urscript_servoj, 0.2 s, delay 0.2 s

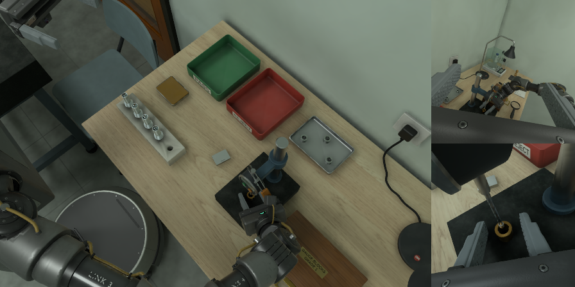R joints 62 72 -79 74 -44 48 -146, 523 -472 70, 32 77 -55, 93 -38 0, 45. L joints 100 15 -45 129 -63 -27 -41, 405 -97 556, 37 -93 -7, -92 -37 9, 110. Torso joints 805. Camera 305 -660 1063, 23 34 -91, 75 -66 -6
servoj([1.0735, 1.2587, -1.3767, 1.2848, -0.7714, 0.8294, -2.5455]) # right
rq_move(151) # right
servoj([1.7372, 0.2555, -0.7802, 2.2478, -1.0991, -0.4752, -0.7104]) # left
rq_move(0) # left
set_torso([0.805])

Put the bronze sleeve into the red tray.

servoj([1.0752, 1.2566, -1.3790, 1.2889, -0.7757, 0.8191, -2.5432]) # right
rq_move(225) # right
servoj([1.7363, 0.2556, -0.7798, 2.2457, -1.0982, -0.4740, -0.7131]) # left
